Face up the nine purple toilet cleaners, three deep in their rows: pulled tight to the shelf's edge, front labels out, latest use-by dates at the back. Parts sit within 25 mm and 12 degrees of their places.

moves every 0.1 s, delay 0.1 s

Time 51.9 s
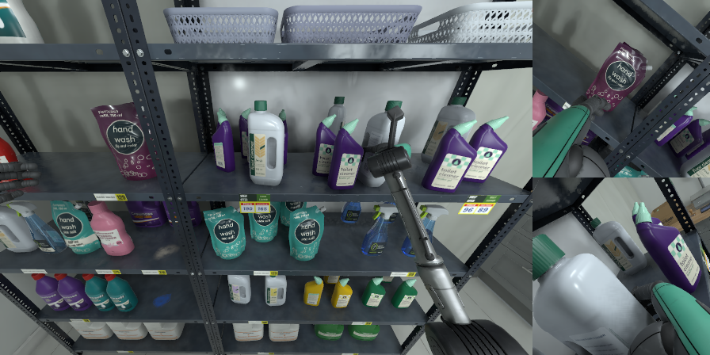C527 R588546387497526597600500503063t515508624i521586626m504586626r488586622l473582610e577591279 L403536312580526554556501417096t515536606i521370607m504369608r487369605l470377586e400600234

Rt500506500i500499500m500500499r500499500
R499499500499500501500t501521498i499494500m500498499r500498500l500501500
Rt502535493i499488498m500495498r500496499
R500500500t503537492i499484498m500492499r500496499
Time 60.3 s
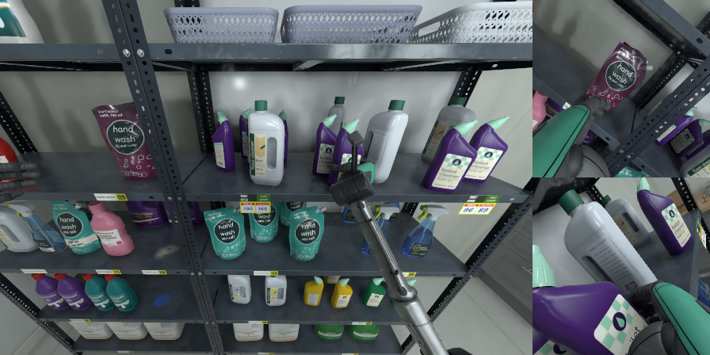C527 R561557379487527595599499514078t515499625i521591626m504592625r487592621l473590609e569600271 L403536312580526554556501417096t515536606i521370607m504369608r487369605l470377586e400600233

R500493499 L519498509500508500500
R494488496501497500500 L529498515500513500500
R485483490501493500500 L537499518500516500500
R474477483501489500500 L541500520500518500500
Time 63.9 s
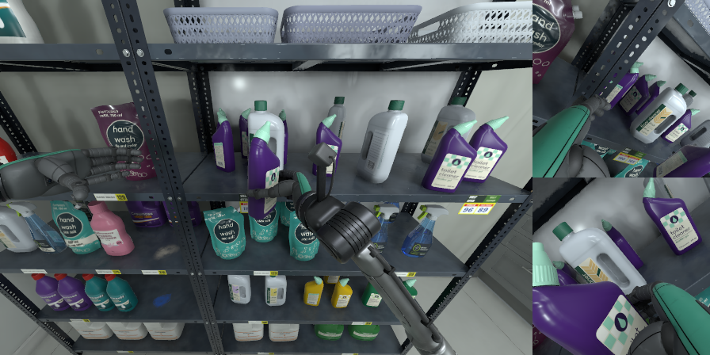C527 R500553343419526552554500584077t516499625i520591625m504592625r487592622l473590609e577601266 L431536325595526517518500402096t515536606i521370607m504369608r487369605l470377586e394594244

R546500520500519500500t501530499e505500497 L457499478500482500500
R546497520500519500500e504499500 L460500480500483500500
R546498520500519500500e503499501 L464501482500485500500
R546498520500520500500e502498503 L470502485500488500500
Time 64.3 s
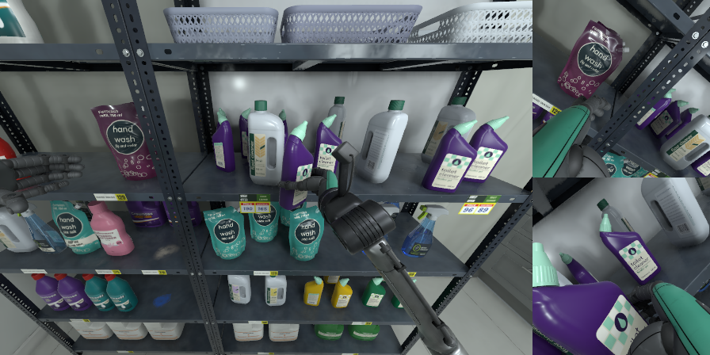C527 R520553353436526572575500566077t515499624i520591625m504592625r487592622l473590609e580601264 L412536317587526542544500410096t515536606i521370607m504369608r487369605l470377586e397598235

R546498520500520500500e501497505 L477504489500491500500
R546498520500519500500e500497506 L488503494500495500500
R545498520500519500500e500496507 L496501498
R541499518500518500500e499495509
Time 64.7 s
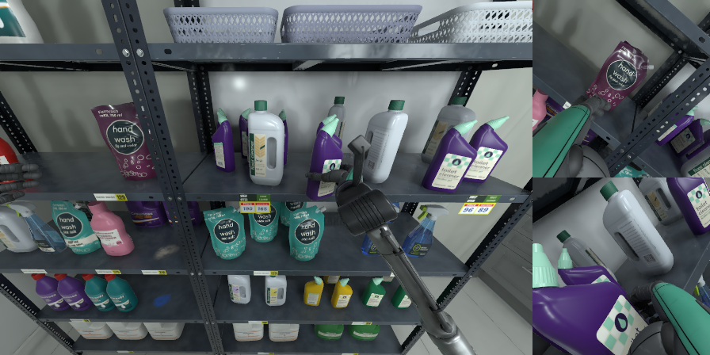C527 R541553362459525587590500543077t515499624i520591625m504592625r487592622l473590609e580600265 L402537313580526554556500417096t515536606i521370607m504369608r487369605l470377586e400600232

R536498516500516500500e499495509
R529498512500512500500
R521498509500509500500
R511498504
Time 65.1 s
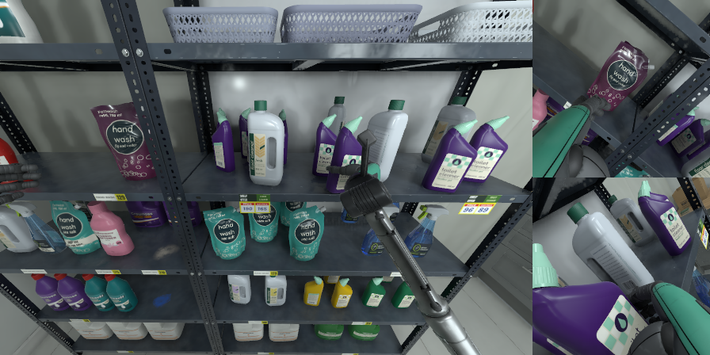C527 R557553369479526594598500521077t515499624i520591625m504592625r487592622l473590609e580598268 L402537313580526554556500417096t515536606i521370607m504369608r487369605l470377586e400600232

hold
R500498499
hold
hold
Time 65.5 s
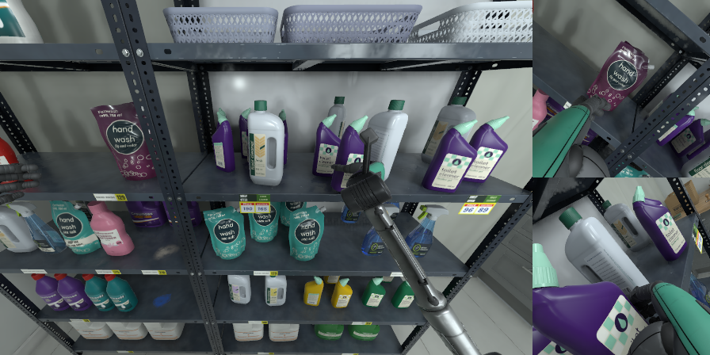C527 R560553371483526595598500517077t515499624i520591625m504592625r487592622l473590609e580598269 L402537313580526554556500417096t515536606i521370607m504369608r487369605l470377586e400600232

hold
hold
hold
hold
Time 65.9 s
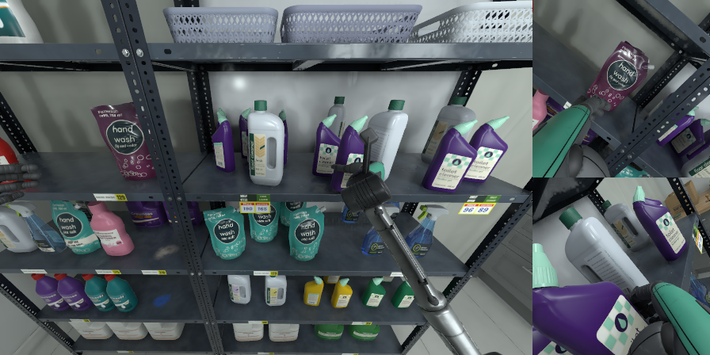C527 R560553371483526595598500517077t515499624i520591625m504592625r487592622l473590609e580598269 L402537313580526554556500417096t515536606i521370607m504369608r487369605l470377586e400600232

R508499502500504500500
R517499506500508500500
R521500509500510500500 L500499499
R521503509500510500500
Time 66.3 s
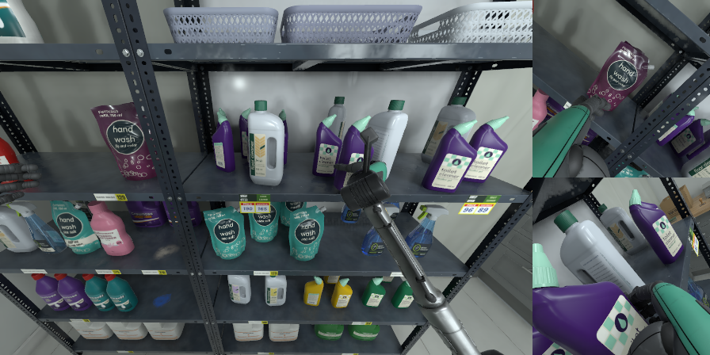C527 R564553372489526596599500512077t515499624i520591625m504592625r487592622l473590609e580597270 L402537313580526554556500417096t515536606i521370607m504369608r487369605l470377586e400600232

R518505507500508500500e502497504
R512505504500506500500
R506505501
R501505499
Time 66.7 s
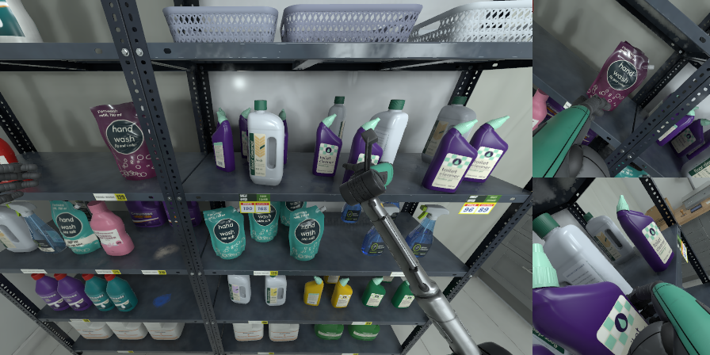C527 R572556376500526597600500500077t514499624i520591625m504592625r487592622l473590609e579596271 L402537313580526554556500417096t515536606i521370607m504369608r487369605l470377586e399600232

R500503499 L499500499
hold
hold
hold
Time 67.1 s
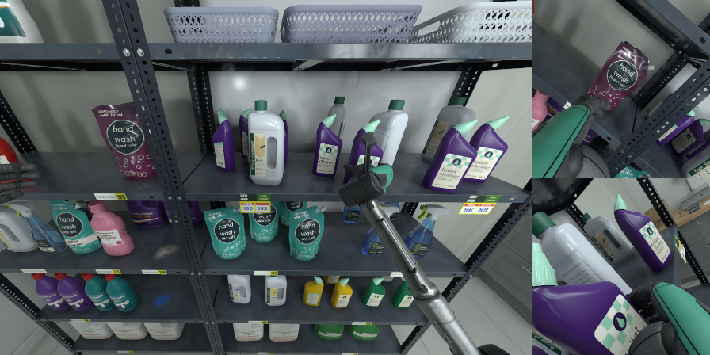C527 R573557376501526597600499499077t516499624i521591625m504592625r488592622l473590609e580596271 L402537313580526554556500417096t515536606i521370607m504369608r487369605l470377586e400600232

R501502499t500522500i499489501m500493500r500496500
R500501498t500508501i500496500m500498500r500499500
R500500498t499500500i500501500m500501500r500501500
R501500498500500501500t500499500i500501500m500502500r500502500l500501499
